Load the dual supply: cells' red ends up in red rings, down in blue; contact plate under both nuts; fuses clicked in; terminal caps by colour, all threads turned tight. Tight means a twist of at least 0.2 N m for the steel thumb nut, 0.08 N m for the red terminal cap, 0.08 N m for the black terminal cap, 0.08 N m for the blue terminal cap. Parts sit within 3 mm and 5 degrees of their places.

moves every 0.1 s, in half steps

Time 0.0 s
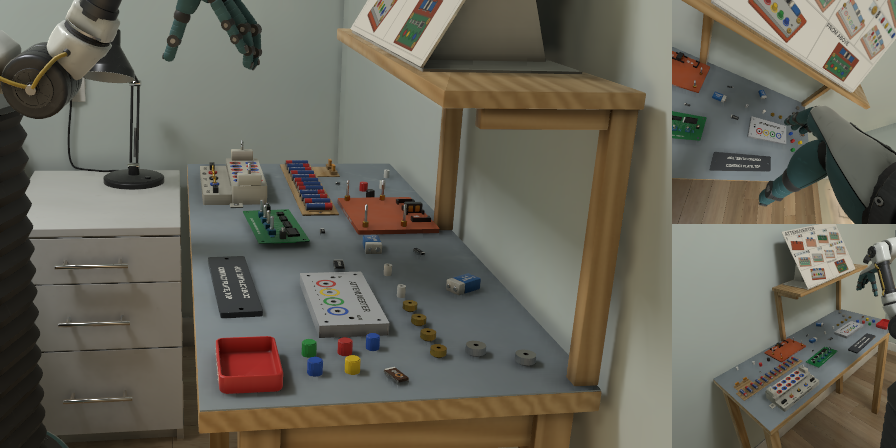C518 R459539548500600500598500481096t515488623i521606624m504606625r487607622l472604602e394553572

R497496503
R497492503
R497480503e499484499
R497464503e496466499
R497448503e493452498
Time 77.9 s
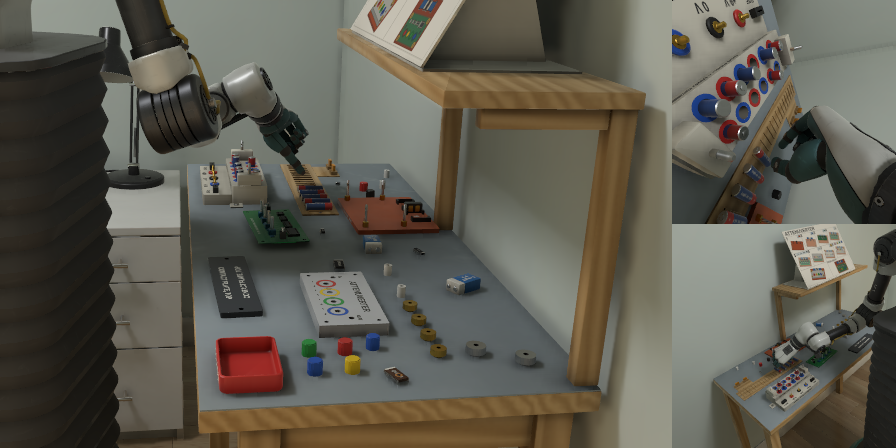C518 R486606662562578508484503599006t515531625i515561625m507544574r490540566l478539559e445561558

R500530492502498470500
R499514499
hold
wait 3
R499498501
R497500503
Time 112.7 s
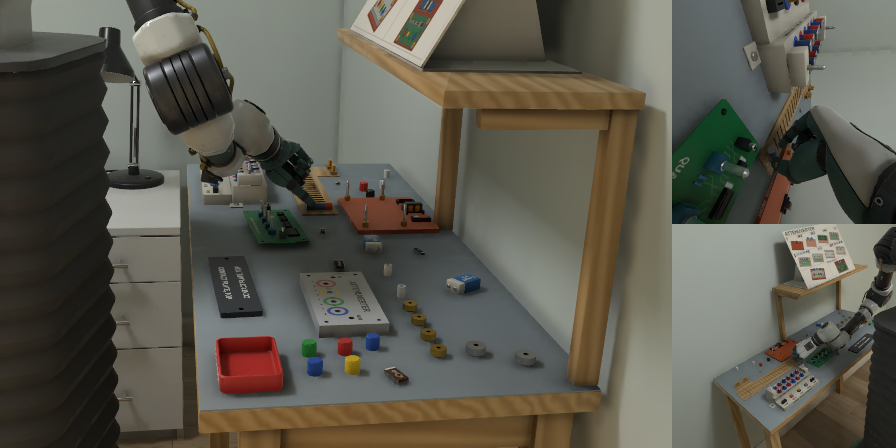C518 R491613633569572509483504599006t515532624i516562625m506544574r490541565l478539560e453547532

R499518501
hold
hold
hold
Rt500505500i500496500
hold
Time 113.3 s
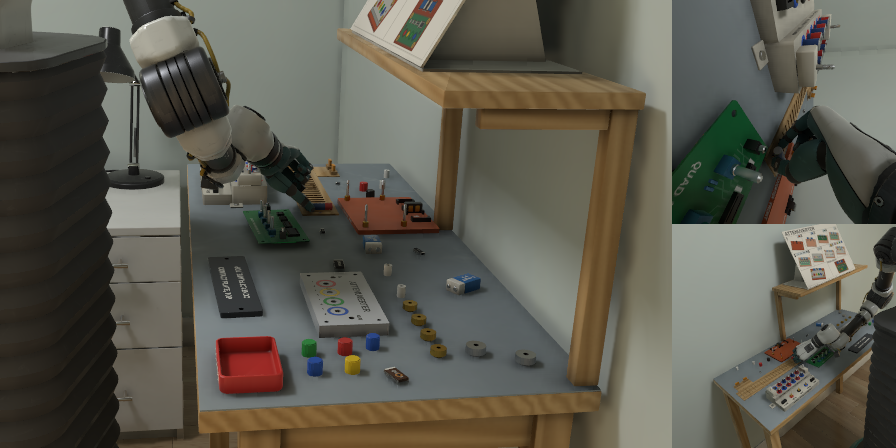C518 R491614633569572509483503599005t515533625i516561625m506544574r490541565l478539560e452548532

Rt500505500i500496500
Rt500503499i500498499
Rt500507497i501493497m500500498r500500499l501500498
Rt501511496i502489496m500500497r500500497
R499494504t501511496m500500497l501500497
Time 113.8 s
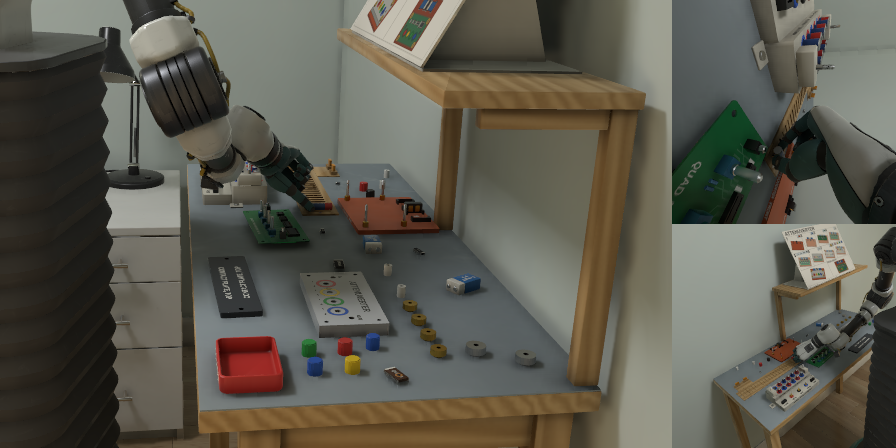C518 R491614633569572509483503599001t515535624i516559625m506544572r490541564l479539558e452548532

R499488504m500500497r500500497
R500468506500502503500m500500497r500500497l501500498
R500442508498506507500m500500497l500500498
R498414524498512518500m500500497r500500497l500500498
R495398544498518532500
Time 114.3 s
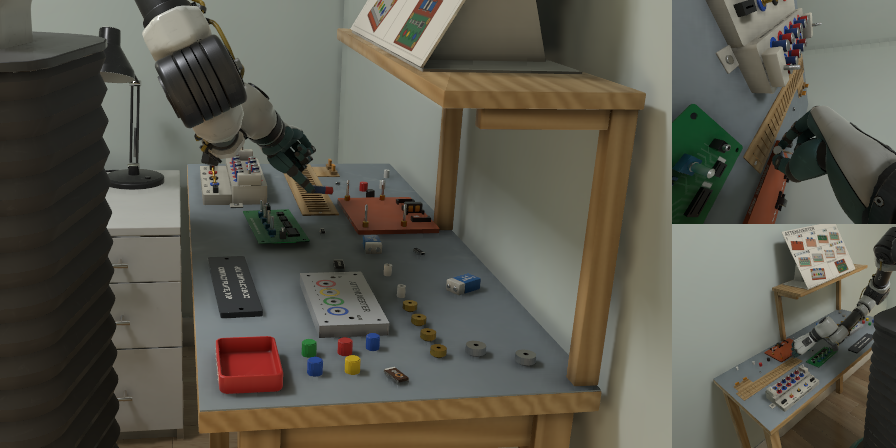C518 R491606634566575507486503599001t515535624i516559625m507544568r491540560l479539555e459543532

R489398566496522545500m500500497r499501497l500501498
R483414583498526552500
R476432590500528555500m500500497l500501498
R471446591505530557500
R467460590507534557500m500501498r500501499l500501499
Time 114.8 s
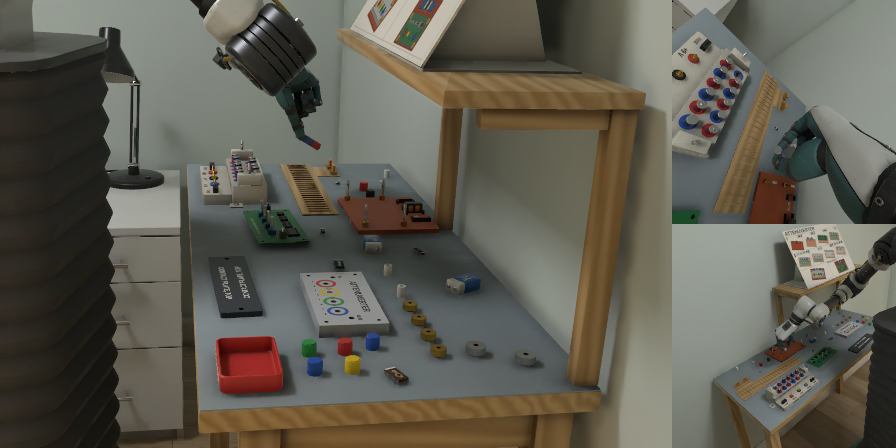C518 R486584654524597496509502600001t515535624i516559625m507544564r490541557l478541552e478536552

R463474586512538558500
R459484581516540557500
R458494574519542554500r500501499l500501499
R456504564524544551500
R452514554527546549500
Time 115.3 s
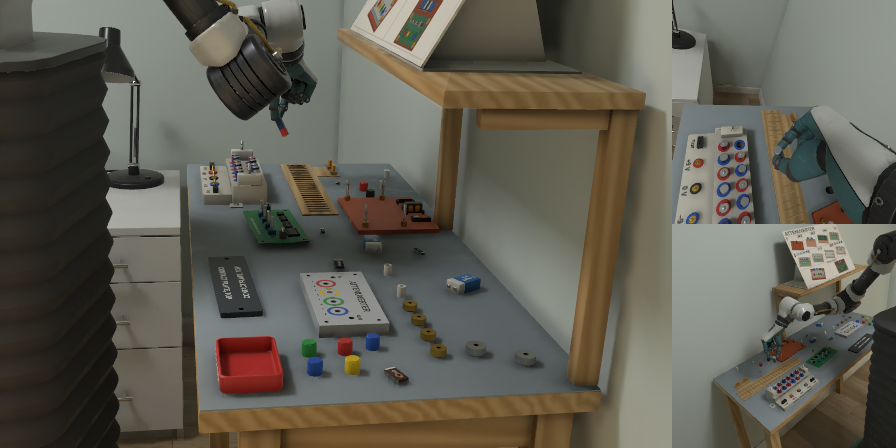C518 R475581673478597508540501591002t515535624i516559625m507545563r490542556l478542551e468549568

R450528543530548546500
R448542536536550543500
R457554522535544536500
R472560508528532526500
R486548500517518514500
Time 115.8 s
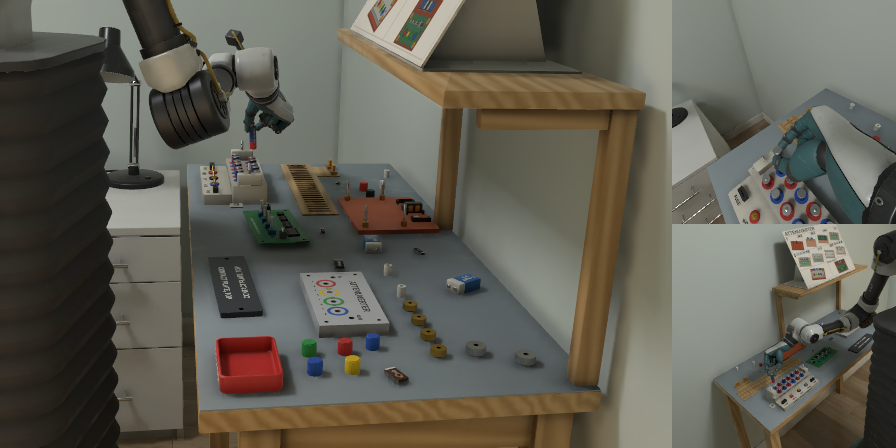C518 R463591684456576547573500568002t515535624i516559625m507545563r490543556l478542551e447561565

R496530499508508506500
R499512501
hold
hold
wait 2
R499498499
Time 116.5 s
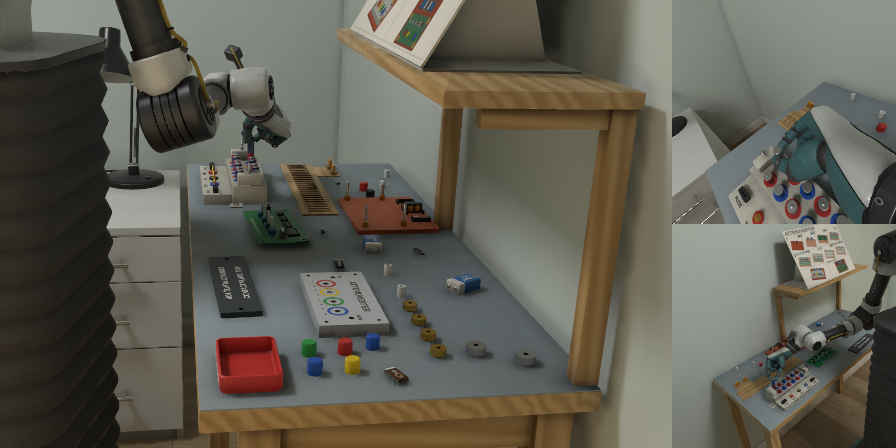C518 R462596685455571554577500564002t515535624i516559625m507545563r490543556l478542551e444562564

R500502497503500500500
R500508497
R499516499
R497524500
R497532500
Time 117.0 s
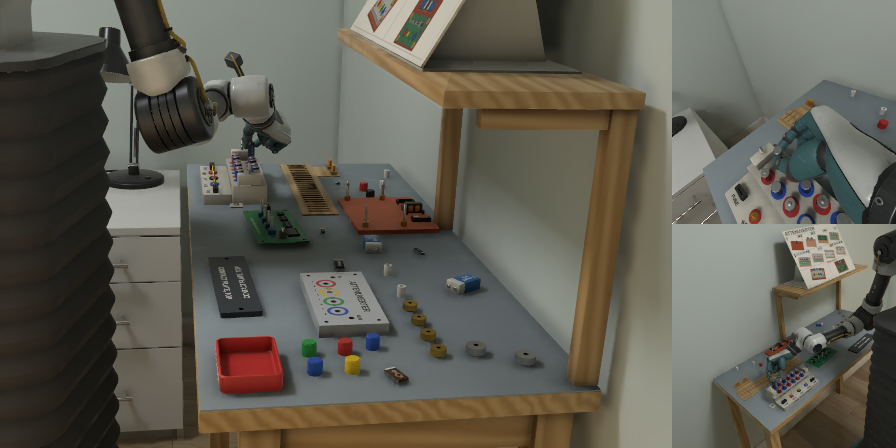C518 R462599684455570555577499564002t515535624i516559625m507545563r490543556l478542551e443563564

R497528500
R497520500
R499510501
hold
hold
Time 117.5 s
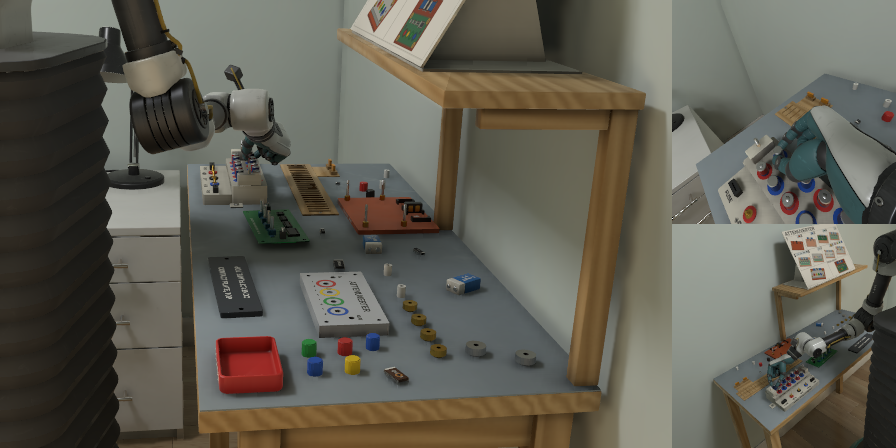C518 R462605684455570555577499564002t515535624i516559625m507545563r490543556l478542551e441563565

hold
Rt501505499i501495499
Rt500501500i500499500
R499494499t500498500i500501500
R499486499
R501470499499496499500
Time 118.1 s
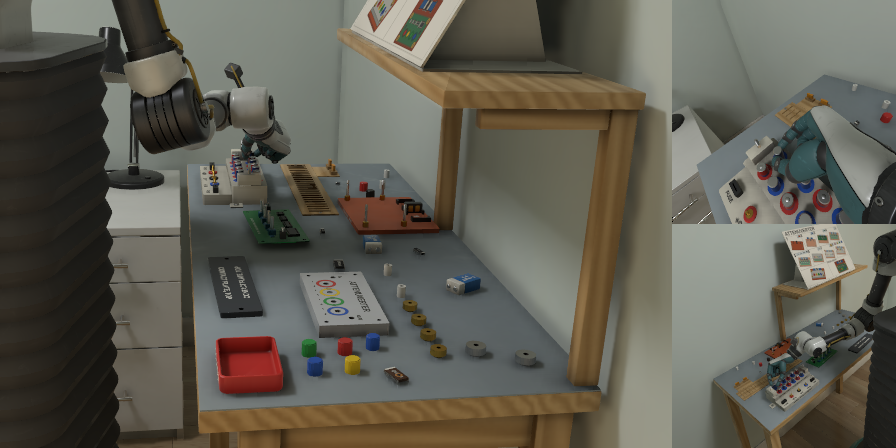C518 R462604684455571555577499564005t515533624i516561625m507545563r490543556l478542551e441563565

R504446496497486497500
R513438485494472494500m500500502r500499502l500499501
R523440467490458490500t500499500i500501500m500501504r500497503l501498504
R528456454490452487500m500499505r500498506l500499503
R526472450493454490500i499501500m500498507r500499504l501498505
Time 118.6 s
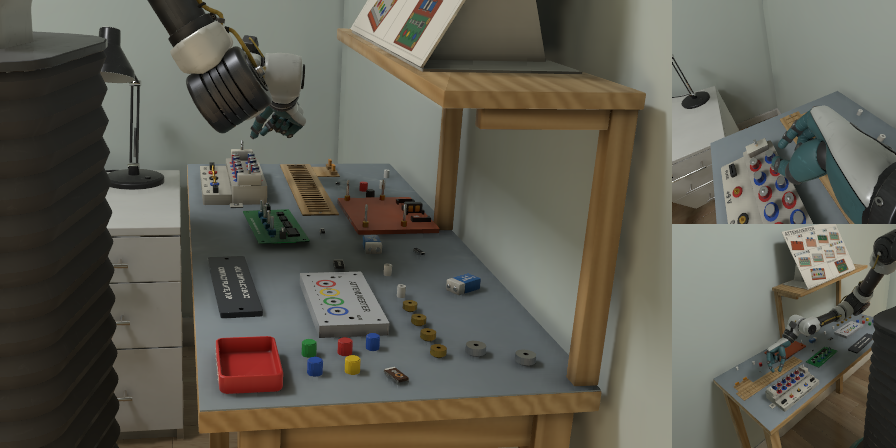C518 R467591676447577535554499584005t515533624i516561625m507545567r490540560l478541554e463552559

R522484457496464496500t500499500m499498506r500500503l500500503
R515490469499478499500m499500505r500500502l500500503
R506494483500488500500m500500502r500500502l500500502
Rm500500502r500500502
Rr500500502
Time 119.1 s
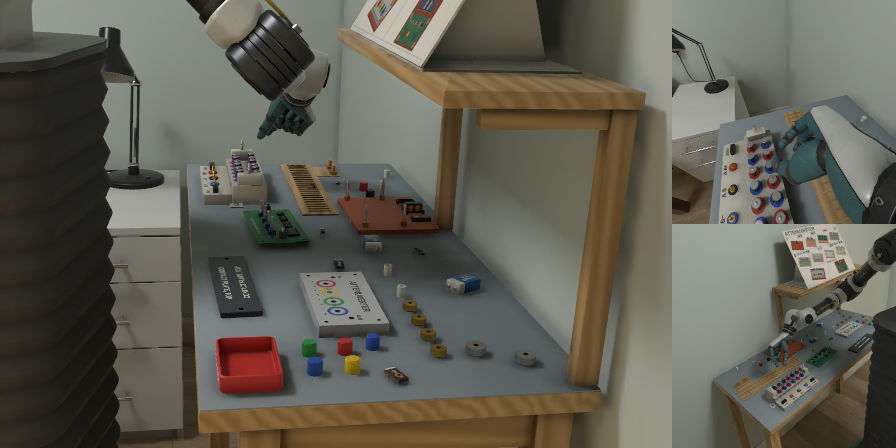C518 R470590670443578526540499592005t515532624i515562625m506543574r490540564l478540558e477538555

Rr500500502l501500501
Rr500500502
Rt500499501i500502501
Rt499492502i500511502m500501508
Rt499477502i500523502m499507527
Rt500465500i503534500m498533546
Rt501465497i505530497m499553540l500499501
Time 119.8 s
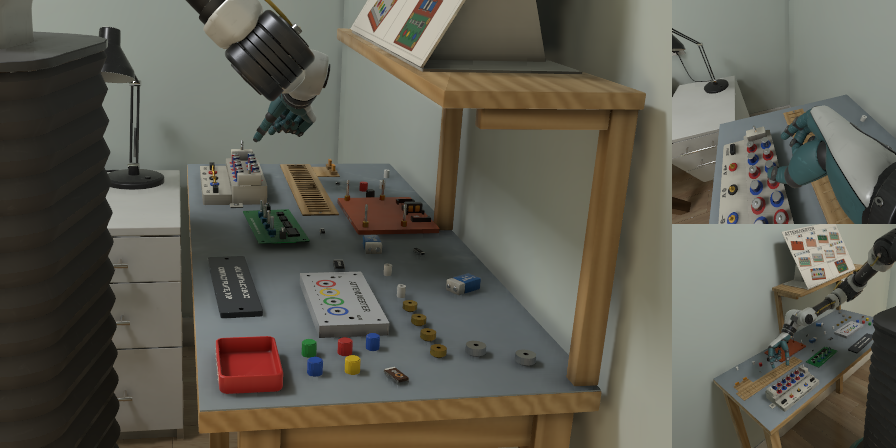C518 R470590670443578526540499591043t514511627i516586628m505551604r490540566l479540559e477538555

Ri504520496m501549521
Rm501532504
Ri504506498m501515500
hold
hold
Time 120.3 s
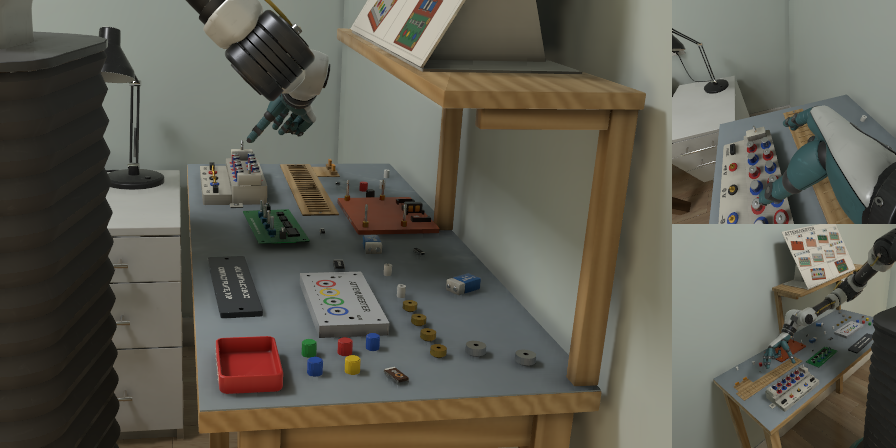C518 R470590670443578526540499591096t515488623i522602625m506605625r490540566l479539560e477538555

B500503496
B500510485
B501520469
B502530453
B503538441
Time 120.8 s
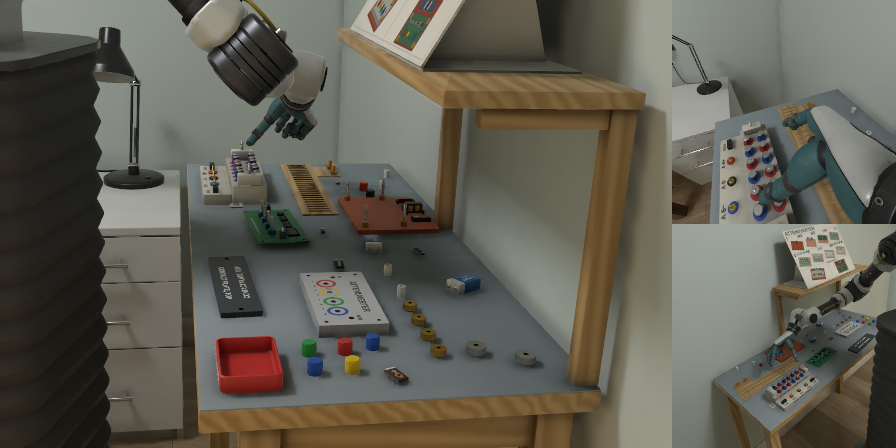C518 R471590663445578530548499588096t515488623i523602626m506606625r490540566l479539560e468539548

B504544432
B504546428
B504546429
B503542434
B503537442
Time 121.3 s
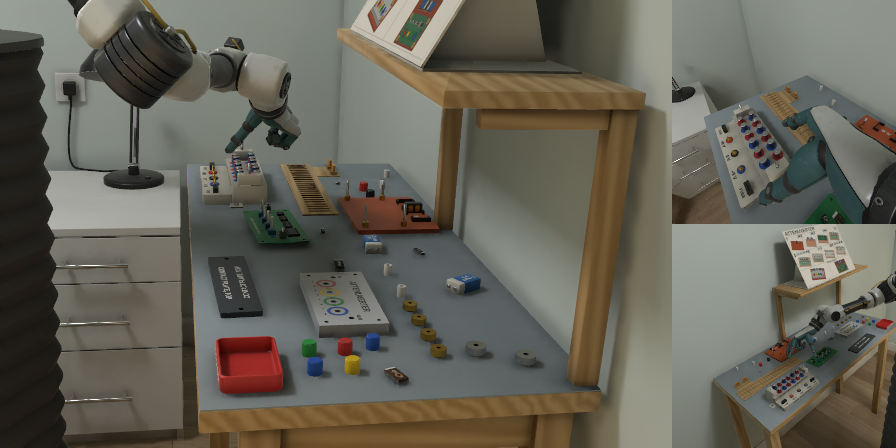C518 R466590643454578542566499575096t515488623i523602626m506606625r490540566l479539560e436539531

B502528456
B501519471
B500508487
hold
hold
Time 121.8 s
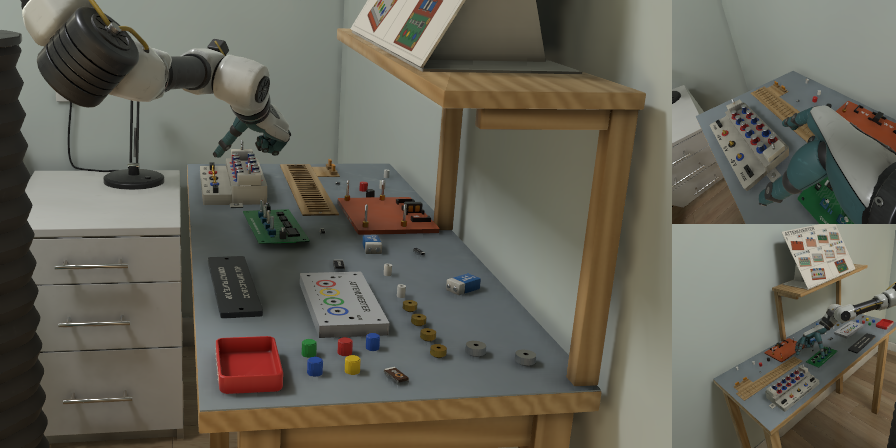C518 R463590634459578547575499567096t515488623i523602626m506606625r490540566l479539560e424538526

hold
hold
hold
hold
hold
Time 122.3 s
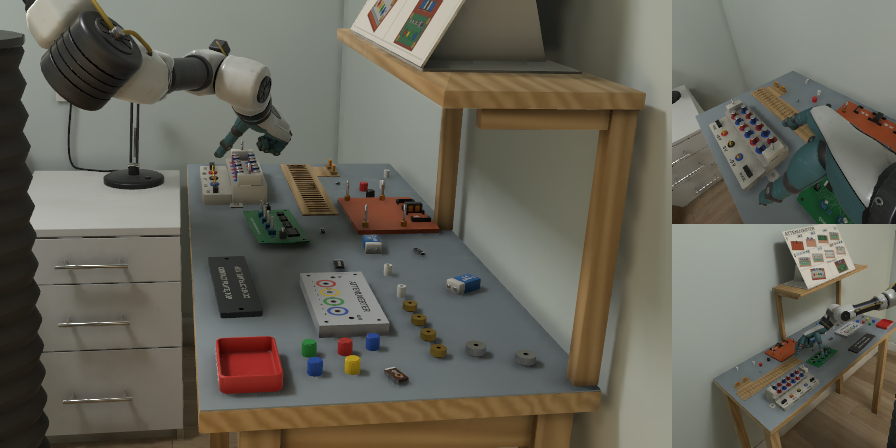C518 R464590634459578547574499567096t515488623i523602626m506606625r490540566l479539560e424539526

hold
hold
hold
hold
hold
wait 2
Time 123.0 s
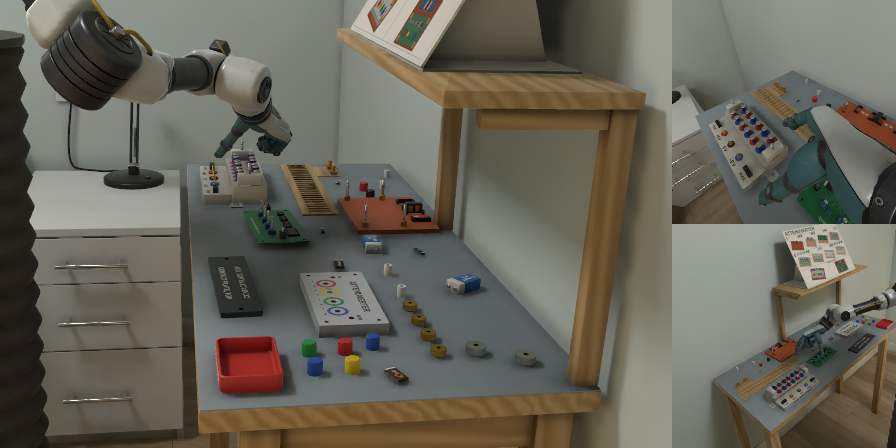C518 R464590634459578547574499567096t515488623i523602626m506606625r490540566l479539560e424538526

hold
hold
R497498500499492499500t500513501i501494500m500491500
R499498496497484497500t500516501i501491500m500488500
R502500482494470494500t500515501i500491500m500488500
R504502463492456491500t500505500i500491499m501488500
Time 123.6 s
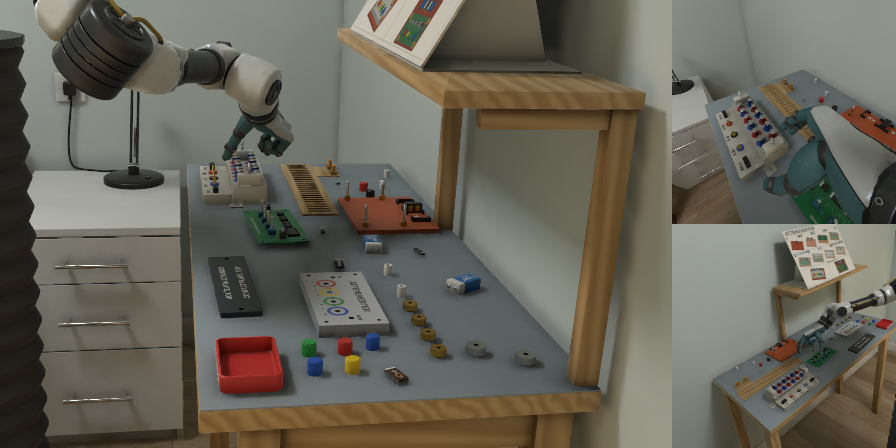C518 R464591630455581538563499578073t516504624i524592626m506593625r490540566l479539560e428535526

R503504442490444487500t500504500i500497499m501495500
R503506428492438486500i500497500m500495500
R502508418493434484500t500505500m500499500
R500508411496432484500t500501500i500497500m500498500
R499508404498430483500t500503500l500500499
